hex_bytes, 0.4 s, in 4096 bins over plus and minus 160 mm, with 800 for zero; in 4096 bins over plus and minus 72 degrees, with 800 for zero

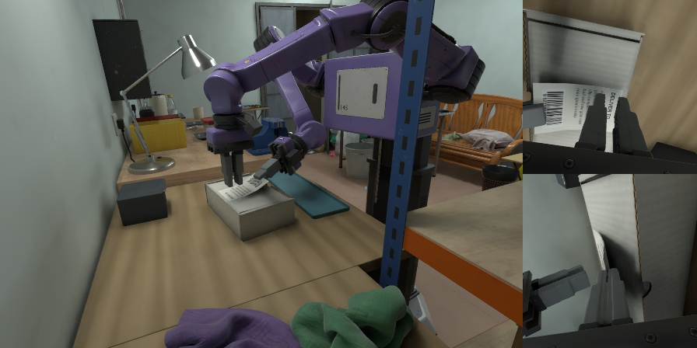R -17 248 678, -73 39 -57, 34 92 19, 0. L -79 224 603, -2 100 -1, -87 -2 -49, 14. Base. Camera 340, -2 33 94, 100 6 0

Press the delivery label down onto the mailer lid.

7FD829809800800800FFF6F77D49947F98077FFDA1800800800
